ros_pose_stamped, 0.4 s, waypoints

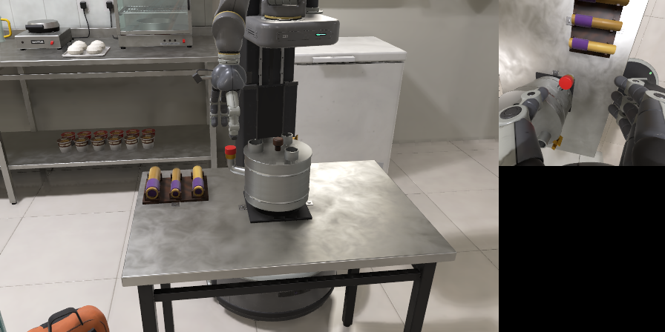R 355 -274 203, 11 -5 -99, -99 7 -11, 117, tips 0 -74 176, 30 66 178, 0 66 178, -30 65 178. Camera 1548 -587 663, -86 27 -43, 30 95 0
pose: {position: {x: 0.3549, y: -0.2738, z: 0.2034}, orientation: {x: -0.679, y: 0.732, z: -0.055, w: 0.022}}
gripper: {position: 0.1166}
thumb: {thumb_x: 0.0000, thumb_y: -0.0741, thumb_z: 0.1764}
index: {index_x: 0.0303, index_y: 0.0658, index_z: 0.1782}
middle: {middle_x: 0.0000, middle_y: 0.0658, middle_z: 0.1781}
ring: {ring_x: -0.0303, ring_y: 0.0653, ring_z: 0.1779}

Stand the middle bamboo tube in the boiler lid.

pose: {position: {x: 0.3291, y: -0.2882, z: 0.2029}, orientation: {x: -0.816, y: 0.575, z: -0.057, w: 0.004}}
gripper: {position: 0.0868}
thumb: {thumb_x: 0.0000, thumb_y: -0.0611, thumb_z: 0.1753}
index: {index_x: 0.0303, index_y: 0.0471, index_z: 0.1782}
middle: {middle_x: 0.0000, middle_y: 0.0465, middle_z: 0.1780}
ring: {ring_x: -0.0303, ring_y: 0.0462, ring_z: 0.1779}
